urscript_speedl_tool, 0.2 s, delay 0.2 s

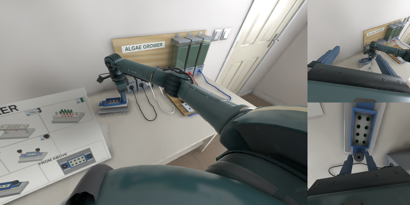R -178 392 459, 0 100 0, -48 0 88, 36. L -325 -32 186, 5 35 94, 95 26 -15, 110. Base. Head -26 43. Camera 1328, 0 69 73, 100 0 0

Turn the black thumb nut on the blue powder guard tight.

speedl(in_tool([0.002, 0.003, 0.000, 0.00, 0.00, 2.07]), a=5) # right
rq_move(196) # right
speedl(in_tool([0.000, 0.000, 0.000, 0.00, 0.00, 0.00]), a=5) # left
rq_move(0) # left
set_base([0.000, 0.000, 0.00])
set_head([0.00, 0.00])
